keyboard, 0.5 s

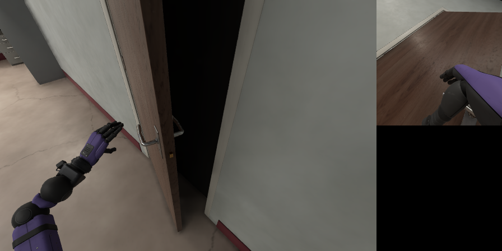R -292 462 431, 41 49 77, 23 -87 43, 93, tips 15 -10 122, 21 103 119, 4 105 123, -13 105 119, -28 102 98. Base. Head 44 43. Camera 1464, 0 68 73, 100 0 0

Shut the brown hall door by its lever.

> d79 f4 w36 i2 e5 l2
